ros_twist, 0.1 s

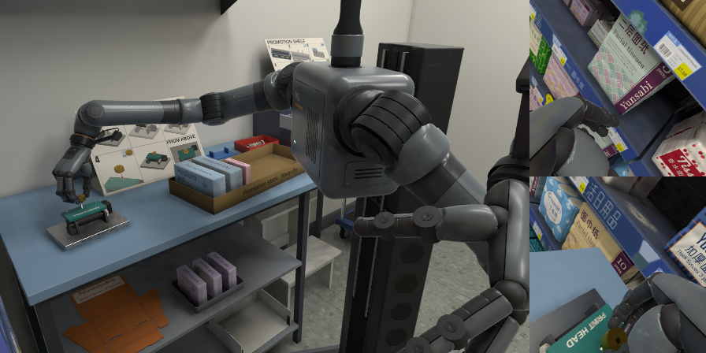R 693 -243 99, -1 0 -100, 53 85 -1, 22, tips 17 26 123, 25 65 124, 6 65 124, -14 43 56. L 226 536 349, 87 -28 -40, -11 -91 41, 96, tips 17 13 122, 29 -106 123, 6 -107 125, -18 -107 121. Camera 367 745 542, -18 -90 -39, -98 19 0

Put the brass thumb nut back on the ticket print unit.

right_twist: {linear: {x: 0.000, y: 0.006, z: -0.034}, angular: {x: 0.00, y: 0.00, z: 0.00}}
right_gripper: {position: 0.007}
right_thumb: {thumb_x: 0.000, thumb_y: 0.000, thumb_z: 0.000}
right_index: {index_x: 0.000, index_y: 0.000, index_z: 0.000}
right_middle: {middle_x: 0.000, middle_y: 0.000, middle_z: 0.000}
right_ring: {ring_x: 0.000, ring_y: 0.000, ring_z: 0.000}
left_twist: {linear: {x: 0.000, y: 0.000, z: 0.000}, angular: {x: 0.00, y: 0.00, z: 0.00}}
left_gripper: {position: 0.096}
left_thumb: {thumb_x: 0.000, thumb_y: 0.000, thumb_z: 0.000}
left_index: {index_x: 0.000, index_y: 0.000, index_z: 0.000}
left_middle: {middle_x: 0.000, middle_y: 0.000, middle_z: 0.000}
left_ring: {ring_x: 0.000, ring_y: 0.000, ring_z: 0.000}
